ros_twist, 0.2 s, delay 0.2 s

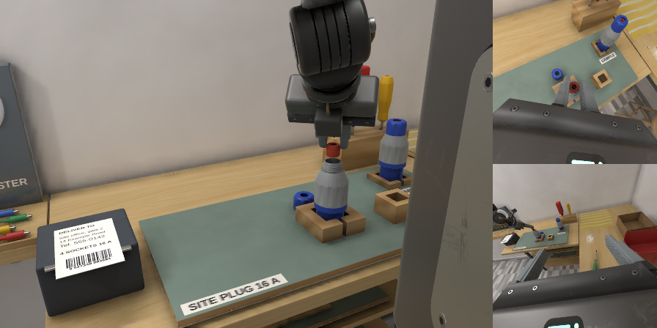R 320 -503 382, 82 47 -34, 49 -87 -1, 110. L 585 94 164, 62 -20 -76, -30 -95 0, 20. Camera 21 225 355, 93 0 -37, -1 -100 -3

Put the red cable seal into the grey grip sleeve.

right_twist: {linear: {x: 0.000, y: 0.000, z: 0.000}, angular: {x: 0.00, y: 0.00, z: 0.00}}
right_gripper: {position: 0.110}
left_twist: {linear: {x: 0.000, y: 0.000, z: -0.028}, angular: {x: 0.00, y: 0.00, z: 0.00}}
left_gripper: {position: 0.015}
